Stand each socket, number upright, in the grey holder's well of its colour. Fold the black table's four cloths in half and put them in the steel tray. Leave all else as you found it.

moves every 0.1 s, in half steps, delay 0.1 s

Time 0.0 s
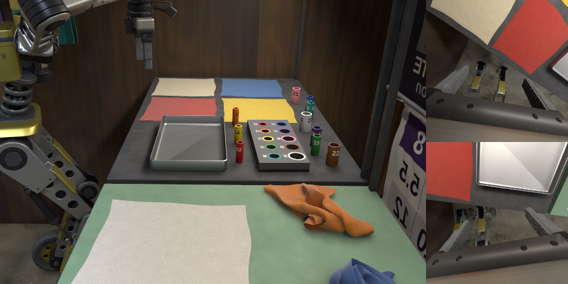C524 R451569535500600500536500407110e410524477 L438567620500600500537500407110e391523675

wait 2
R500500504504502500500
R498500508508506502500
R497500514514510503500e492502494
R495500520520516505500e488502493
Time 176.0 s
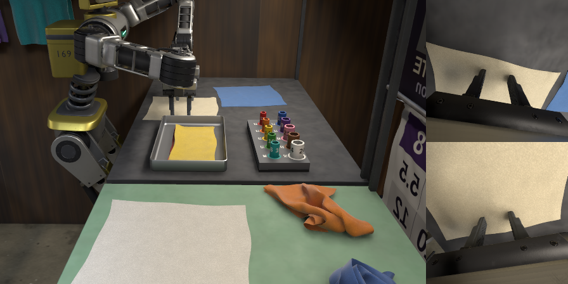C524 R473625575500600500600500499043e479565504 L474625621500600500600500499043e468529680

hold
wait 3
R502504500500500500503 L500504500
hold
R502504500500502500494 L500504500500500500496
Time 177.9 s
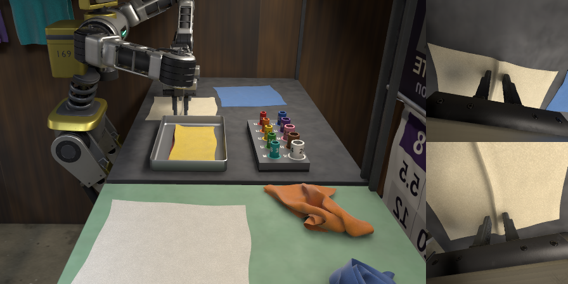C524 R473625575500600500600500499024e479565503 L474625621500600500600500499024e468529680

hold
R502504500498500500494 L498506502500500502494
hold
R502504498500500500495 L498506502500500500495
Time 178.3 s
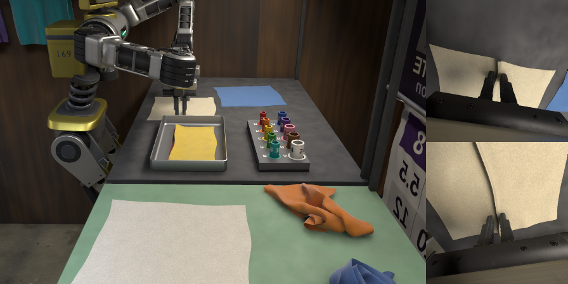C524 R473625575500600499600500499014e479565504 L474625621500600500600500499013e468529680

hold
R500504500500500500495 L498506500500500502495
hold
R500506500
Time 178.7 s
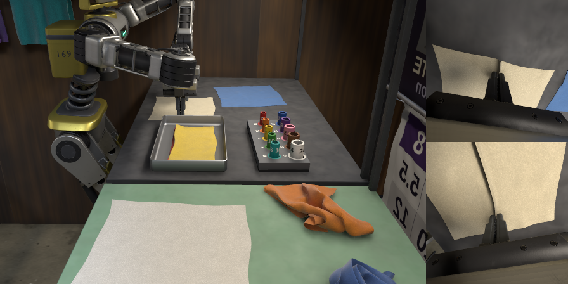C524 R473625575500600500600500499002e479565504 L474625621500600500600500499002e468529680

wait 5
R500496500 L500496502
R498486500500500498500 L500484502500500500500
R498470500 L500470500500500498500
R500458498500500498500 L498458500
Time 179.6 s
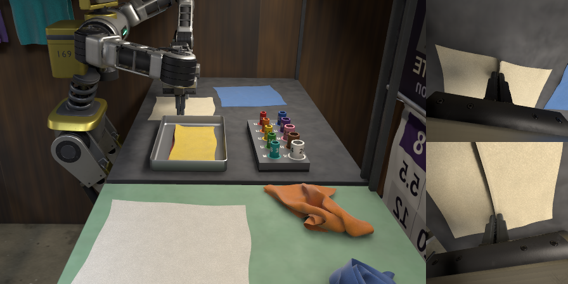C524 R473623575501600500600499499002e479564504 L474622621500600500600500499002e467529681

R500448498500500498500 L500448500500500498500
R500438500500500496500 L502438500500500496500
R500430500500500496500 L500430500
R500426500500500496500 L500426500502500496500e469462512
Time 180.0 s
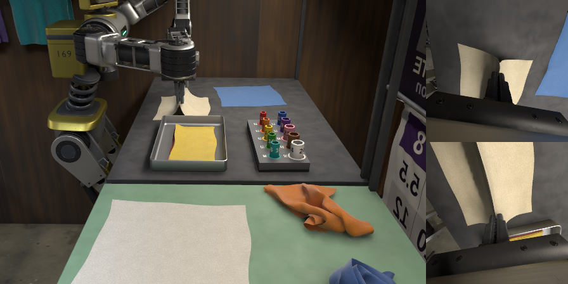C524 R473610575503600500600497499002e479558503 L474610621503600500600497499002e463523684

R500424500500500496500 L500424500e466462510
R500424500500500496500 L500424500500500496500e467468512
R504426500500500496500 L504426500500500496500
R508430500 L508430500500498496500
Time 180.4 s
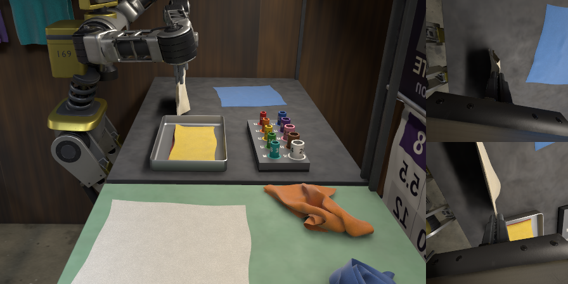C524 R473593575506600500600494499002e479549504 L474593621506600500600494499002e455515687

R520442497500498496500 L518440497500498496500
R532452494500496496500 L526450495502496496500
R550464492500492496500 L536464490502492496500
R564474489500486496500e487480489 L543474488502486496500
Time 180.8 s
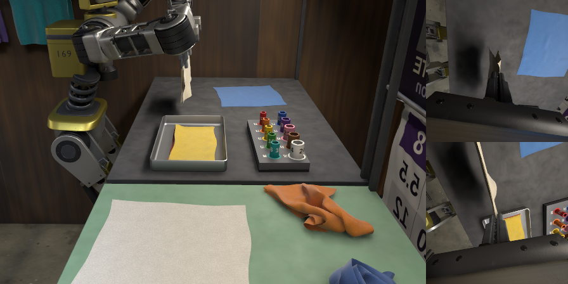C524 R479580575509600501600491501002e478542504 L478580620509600501600491501002e451511687

R576486488500484494500e487478487 L554484489502484496500e511490473
R586492488502484494500e494496492 L559492487500484494500e514492469
R589496488502484494500e500508496 L563496485500484494500
R589498488502484494500 L565498485502484496500
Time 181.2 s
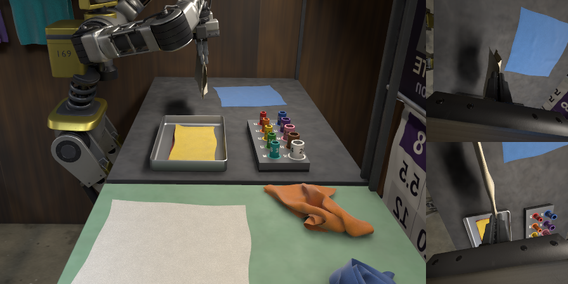C524 R496577572512599503598488513002e476540502 L490577617512599502598488513002e454510681

R590496490500484494500 L565496485502484496500
R590496490500484494500 L563496485502484494500
R590498490502484494500 L563498485500484494500
R588496490502484494500 L565498483500484494500
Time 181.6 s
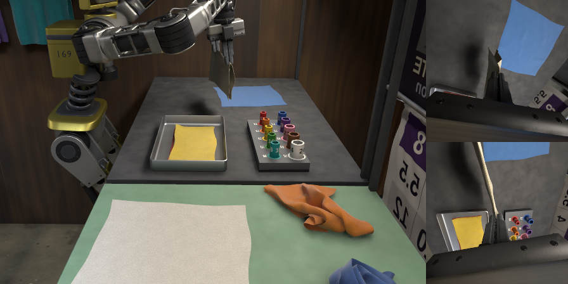C524 R516576570515599505596485525002e478542504 L505576614514599505596485525002e459511673

R590496490500484494500 L565496483502486494500
R588496492500484494500e514494531 L563496483502486496500
R584496492502486494500 L561496483502484496500
R580496492502486494500 L559498483500486494500
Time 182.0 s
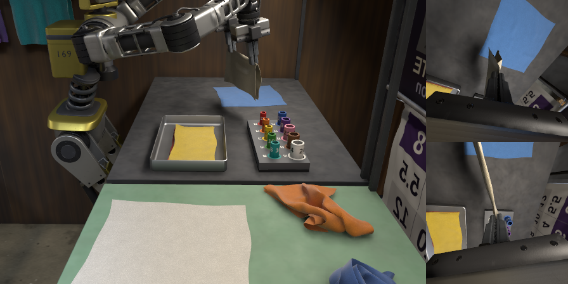C524 R535575567517598507591481536002e481542510 L519575610516598508592482536002e465514663

R572498492500488496500 L551498485500488494500
R562496497500490496500 L543498488502490496500
R548496498500490496500 L536498490502492498500
R536498496500492496500 L528500493500492498500
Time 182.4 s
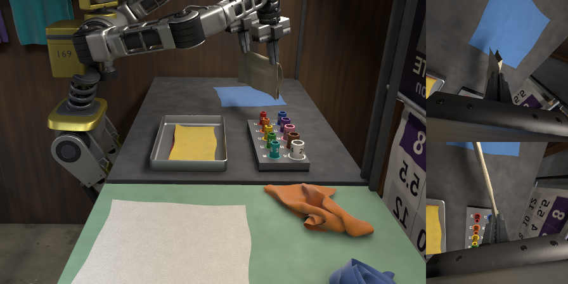C524 R550575566519598510587479544002e484542519 L530575607519598510587479544002e469518654

R526498497 L520500495
R516498499500498498500 L512498497500498498500
R508500500 L506498498
R502500500
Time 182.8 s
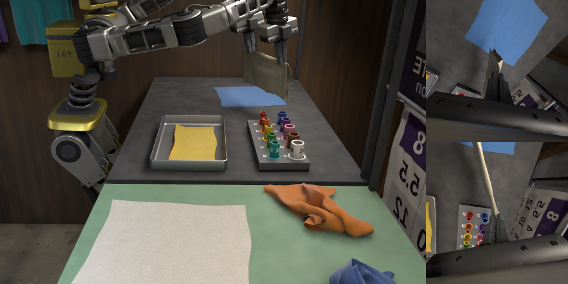C524 R555574566520597510586478547002e485542524 L534574606519598511586478546002e471520649

hold
hold
hold
B500500498
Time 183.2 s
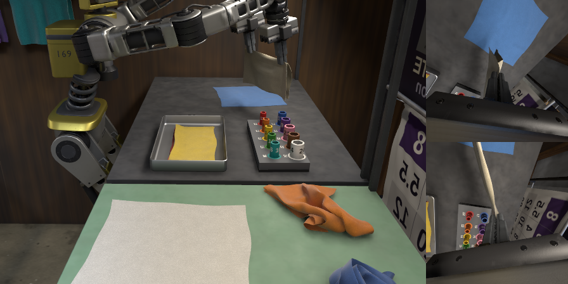C524 R555574566520597510586478546002e485542524 L534574606519598511586478546002e471520649

B499500488
B497500474
R500500496 L498500496 B496500459
L498500496 B495500447
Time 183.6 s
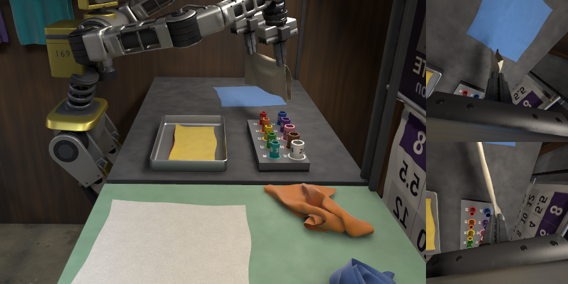C524 R553574557521597509588478542002e482542521 L534574598520598509588478542002e472520646

R500500496 B494500438
L500500498 B493501432
B493501430
B493500432
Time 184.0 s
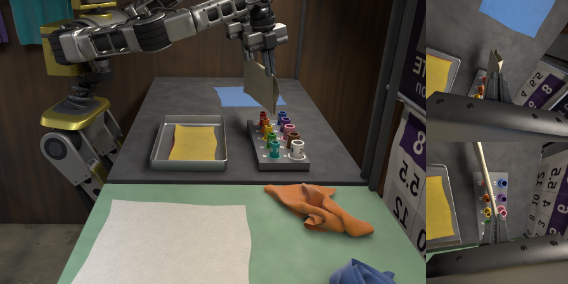C524 R540574527522597505595477524002e464542506 L529574571521598505595478524002e478521631

B494500438
B495500446
R500500502 B496500457
B497500471
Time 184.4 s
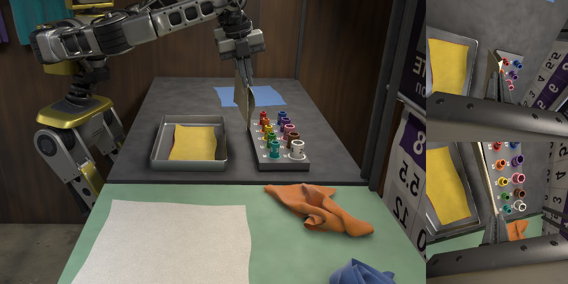C524 R523574502523597501597477506002e443542495 L520574547522597502597478506002e481521615

R500500502 L502500502 B498500486
R502500504 L502500504
L502500504
hold
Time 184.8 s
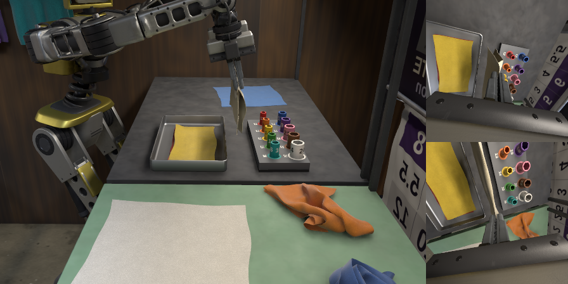C524 R518574498523597500597477502002e437542492 L518574543522598501597478502002e481520610

hold
hold
hold
R500500500
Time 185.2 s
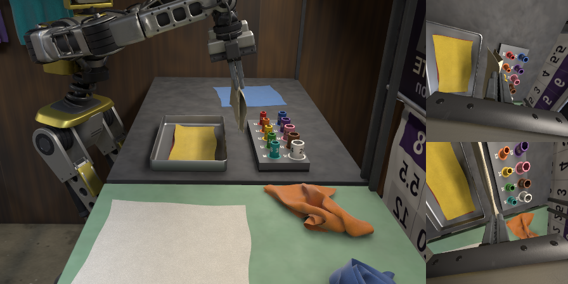C524 R518574498522597500597478502002e437542493 L518574543522598500597478502002e481520611

hold
hold
hold
hold
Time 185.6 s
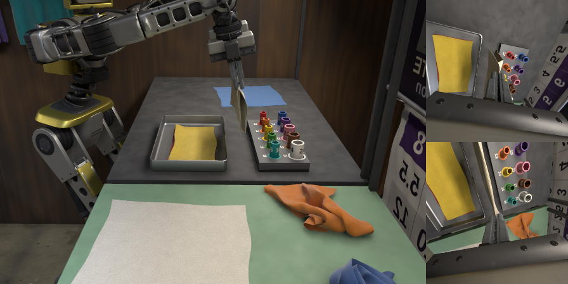C524 R518574498523597500597477502002e437542493 L518574543522598501597478502002e481520611

hold
hold
hold
hold
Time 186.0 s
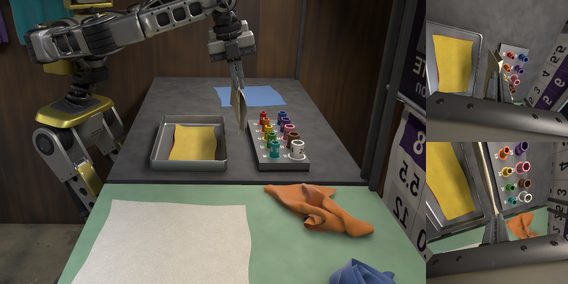C524 R518574498523597500597477502002e437542493 L518574543522598501597478502002e481520611

hold
hold
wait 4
R502508500 L500508500
R502516498 L498516498
